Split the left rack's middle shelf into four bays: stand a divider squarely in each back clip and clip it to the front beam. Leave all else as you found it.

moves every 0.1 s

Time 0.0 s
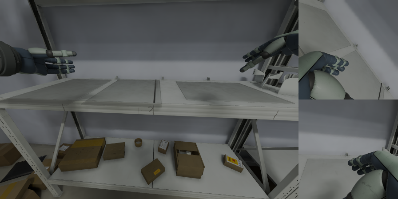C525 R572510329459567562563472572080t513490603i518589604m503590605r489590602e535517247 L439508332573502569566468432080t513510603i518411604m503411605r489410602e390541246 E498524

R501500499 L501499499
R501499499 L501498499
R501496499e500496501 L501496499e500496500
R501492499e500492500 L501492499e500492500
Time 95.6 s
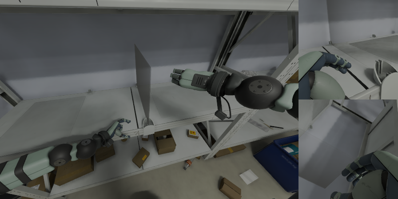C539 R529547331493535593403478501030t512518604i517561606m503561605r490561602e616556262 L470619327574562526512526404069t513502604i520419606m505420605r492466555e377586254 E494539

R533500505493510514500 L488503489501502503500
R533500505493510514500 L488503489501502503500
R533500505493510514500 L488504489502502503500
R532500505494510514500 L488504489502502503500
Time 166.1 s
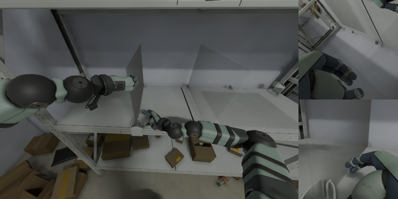C539 R491616342421559518504476597070t512498604i520581606m506580605r492534555e598592293 L477556344501522597401484505018t513477604i518445604m505446605r490449602e393549268 E494539

Li500490501m499491500r500489500
Lt500504501i500496501r500492500
Li500501501
hold
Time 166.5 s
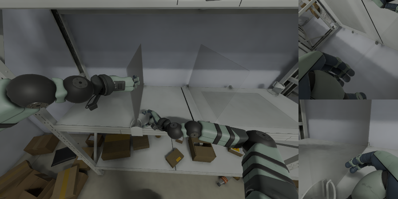C539 R491616342421559518504476597070t512498604i520581606m506580605r492534555e598592293 L477556344501522597401484505031t513483605i518439605m504440605r490439602e393549268 E494539

Lt500499500
hold
hold
R507502486500497496500 L501497493e499502501
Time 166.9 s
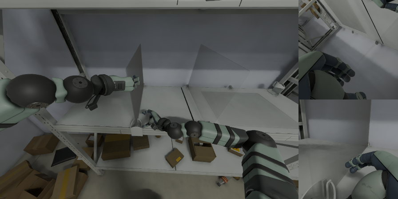C539 R492616341422560517503476597070t512498604i520581606m506580605r492534555e598592293 L477556343501522597401484505029t513482605i518440605m504440605r490439602e393549267 E494539

R516505473501494492500 L501495486
R523508465502492490500 L501493481
R526512462503490489500 L501492478
R528518463504489489500 L501492478
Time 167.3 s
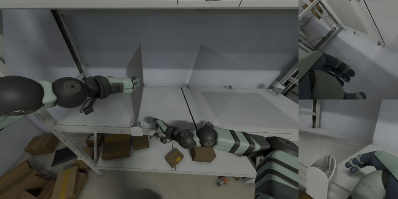C539 R502621326430571510486473595070t512498604i520581606m506580605r492534555e607589285 L477553336501522598401484505029t513482605i518440605m504440605r490439602e392548265 E494539

R528524467504490489500 L500493479
R528529472505490489500 L501494479500500499500
R528533476506491489500 L503494479
R528536480507491490500 L507494479
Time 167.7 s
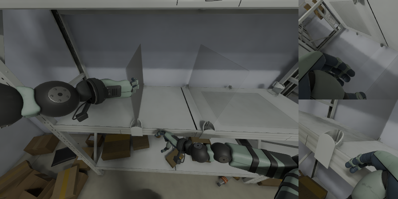C539 R514634315441581507469469590070t512498604i520581606m506580605r492534555e617590269 L478551327501522598401485505029t513482605i518440605m504440605r490439602e391545261 E494539

R527538484507491491500 L513495479
R527541489508492491500 L519497479e512487504
R525542492508493492500 L523499479500501500500
R524544496508494492500 L525499480
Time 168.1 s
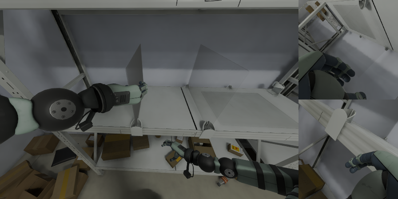C539 R526652311451586511455464582070t512498604i520581606m506580605r492534555e620592259 L487550319502522598401485506029t513482605i518440605m504440605r490439602e395539262 E494539

R523544498508494492500 L526499480
R521544500509494492500 L526500478
R520543502508495493500e496515503 L526500479
R516537503507496494500e496516502 L522499482500499500500
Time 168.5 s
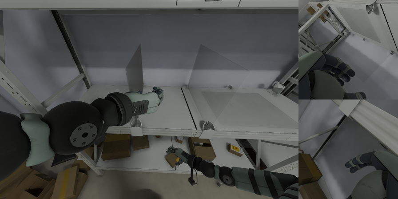C539 R535672312459590518445460573070t512498604i520581606m506580605r492534555e619597259 L498550310502522598401485506029t513482605i518440605m504440605r490439602e406529262 E494539

R512529502505497495500e496512504 L517499486
R506515501503498497500 L508500492
R501504501
hold
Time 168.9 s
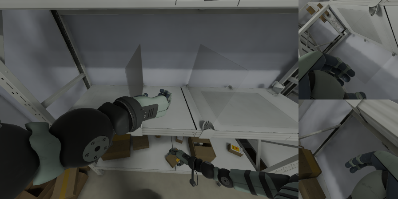C539 R538678313462590520442459570070t512498604i520581606m506580605r492534555e618600260 L501549308501522598401485505029t513482605i518440605m504440605r490439602e411525261 E494539

hold
L499499498
hold
B500498498
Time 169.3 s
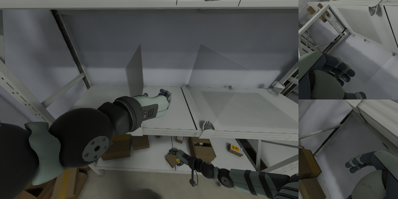C539 R538678313462590520442459570070t512498604i520581606m506580605r492534555e618600261 L502549308501522598401485505029t513482605i518440605m504440605r490439602e411525261 E494539

B501492492
B503482482
B504473473
B505464465
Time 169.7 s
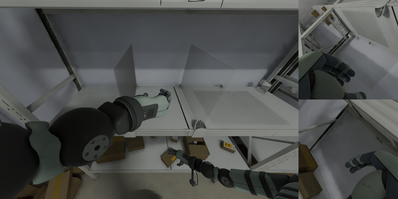C539 R539677313462590520442460571070t512498604i520581606m506580605r492534555e618600262 L502549308502522598401485505029t513482605i518440605m504440605r490439602e411525260 E494539

B506457457
B506451451
B506446446
L500499497501500500500 B507442442
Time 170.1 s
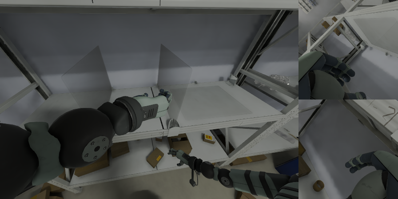C539 R538677313462590520442460571070t512498604i520581606m506580605r492534555e615600262 L502549308501522598401485505029t513482605i518440605m504440605r490439602e408525258 E494539

B507439439
B507438439
B506439440
R500499498 B506442441
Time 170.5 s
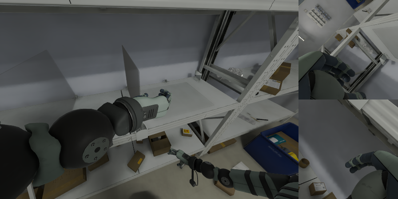C539 R538678312462590520442460571070t512498604i520581606m506580605r492534555e614600261 L502550308501522598401484505029t513482605i518440605m504440605r490439602e407525257 E494539

B506445444
B506450450
B506457457
B505464463
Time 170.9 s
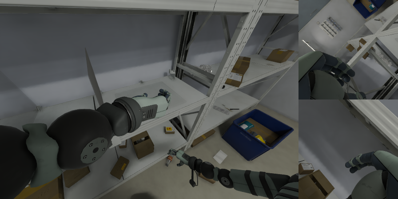C539 R537678313462590520442459571070t512498604i520581606m506580605r492534555e614600261 L501549308501522598401484505029t513482605i518440605m504440605r490439602e407525259 E494539

B504472471
B503480480
B502489490
B502495495
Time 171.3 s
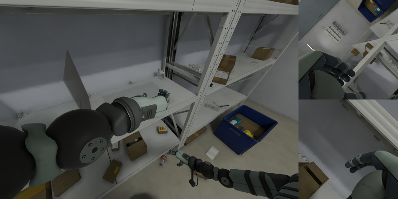C539 R537678313462590520442459570070t512498604i520581606m506580605r492534555e617600260 L501549308501522598401484505029t513482605i518440605m504440605r490439602e409525260 E494539

B506493490
B514486480
B521477469
B527468459
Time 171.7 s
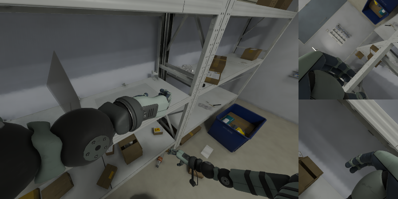C539 R539677314462590521442460570070t512498604i520581606m506580605r492534555e618600262 L502549308502521598401485505029t513482605i518440605m504440605r490439602e411525260 E494539

B533461450
B537456443
B540453438
B541450435
